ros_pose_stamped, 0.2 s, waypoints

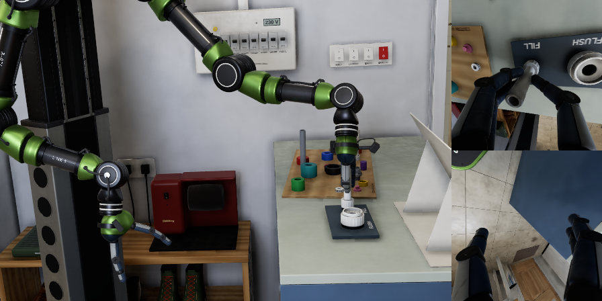R 295 -145 834, 47 28 -83, 42 76 50, 126, tips 0 -75 146, 12 74 147, -12 74 147. L 687 263 970, -8 23 -97, 33 -91 -24, 11, tips 0 15 145, 12 -13 146, -12 -13 146. Base. Camera 1333 -1201 1500, -56 79 -26, 82 57 -5
right_pose: {position: {x: 0.2955, y: -0.1452, z: 0.8341}, orientation: {x: 0.275, y: 0.917, z: 0.213, w: 0.195}}
right_gripper: {position: 0.1261}
right_thumb: {thumb_x: 0.0000, thumb_y: -0.0749, thumb_z: 0.1456}
right_index: {index_x: 0.0115, index_y: 0.0737, index_z: 0.1467}
right_middle: {middle_x: -0.0115, middle_y: 0.0737, middle_z: 0.1467}
left_pose: {position: {x: 0.6868, y: 0.2628, z: 0.9698}, orientation: {x: -0.978, y: -0.169, z: 0.019, w: 0.121}}
left_gripper: {position: 0.0109}
left_thumb: {thumb_x: 0.0000, thumb_y: 0.0147, thumb_z: 0.1449}
left_index: {index_x: 0.0115, index_y: -0.0131, index_z: 0.1463}
left_middle: {middle_x: -0.0115, middle_y: -0.0135, middle_z: 0.1465}
base: {forward: 0.0000, left: 0.0000, turn_left: 0.000}

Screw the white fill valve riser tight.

right_pose: {position: {x: 0.2955, y: -0.1455, z: 0.8341}, orientation: {x: 0.275, y: 0.917, z: 0.213, w: 0.194}}
right_thumb: {thumb_x: 0.0000, thumb_y: -0.0748, thumb_z: 0.1456}
right_index: {index_x: 0.0115, index_y: 0.0736, index_z: 0.1468}
right_middle: {middle_x: -0.0115, middle_y: 0.0736, middle_z: 0.1467}
left_pose: {position: {x: 0.6852, y: 0.2626, z: 0.9698}, orientation: {x: -0.991, y: 0.059, z: -0.009, w: 0.122}}
left_gripper: {position: 0.0000}
left_thumb: {thumb_x: 0.0000, thumb_y: 0.0017, thumb_z: 0.1399}
left_index: {index_x: 0.0115, index_y: -0.0034, index_z: 0.1427}
left_middle: {middle_x: -0.0115, middle_y: -0.0025, middle_z: 0.1425}
base: {forward: 0.0001, left: 0.0000, turn_left: 0.000}
